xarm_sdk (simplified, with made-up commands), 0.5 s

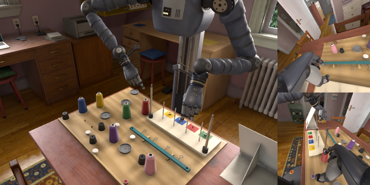R 236 -99 158, -38 34 -86, 65 76 1, 48, tips 15 3 124, 15 90 125, 7 43 74, -10 40 66, -21 39 60. L 378 252 189, 7 -14 -99, -92 -39 -1, 18, tips 15 -24 125, 15 -70 125, 6 -43 74, -10 -41 66, -21 -39 60. Base. Camera 1048 582 746, -65 -56 -52, -65 76 -1
right.set_servo_cartesian([236.0, -98.5, 157.9, 179.4, -30.8, 139.7])
right.set_gripper_position(428)
right.move_thumb(15.1, 3.4, 124.4)
right.move_index(15.0, 90.0, 125.4)
right.move_middle(6.7, 43.5, 73.6)
right.move_ring(-9.7, 40.3, 65.8)
right.move_little(-20.9, 38.7, 59.8)
left.set_servo_cartesian([378.2, 252.2, 189.0, -179.6, -9.1, -67.2])
left.set_gripper_position(160)
left.move_thumb(14.9, -23.7, 124.5)
left.move_index(15.1, -70.1, 125.1)
left.move_middle(6.3, -43.3, 74.0)
left.move_ring(-9.8, -40.5, 65.8)
left.move_little(-21.5, -39.3, 59.5)
base.move(0.0, 0.0, 0.0)

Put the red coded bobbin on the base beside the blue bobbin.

right.set_servo_cartesian([285.5, -181.3, 185.2, 179.8, -34.0, 153.2])
right.set_gripper_position(425)
right.move_thumb(15.1, 3.3, 124.4)
right.move_index(15.1, 90.3, 125.3)
right.move_middle(6.7, 43.5, 73.7)
right.move_ring(-9.7, 40.5, 65.8)
right.move_little(-20.7, 38.6, 59.8)
left.set_servo_cartesian([468.5, 216.5, 180.9, -179.8, -12.8, -46.2])
left.set_gripper_position(165)
left.move_thumb(14.9, -22.8, 124.5)
left.move_index(15.2, -70.1, 125.5)
left.move_middle(6.2, -43.6, 73.8)
left.move_little(-21.1, -39.5, 59.3)
base.move(0.1, 0.0, 0.0)
